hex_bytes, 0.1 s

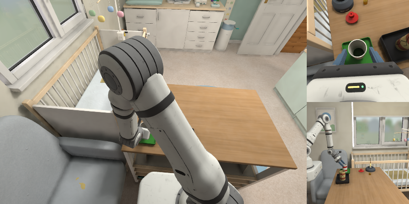R -53 693 411, 18 75 63, 96 0 -28, 70. Base. Head 4 49. Camera 787, 0 75 66, 100 0 0

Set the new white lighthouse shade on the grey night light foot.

7F88008648008008005D5800800800800800
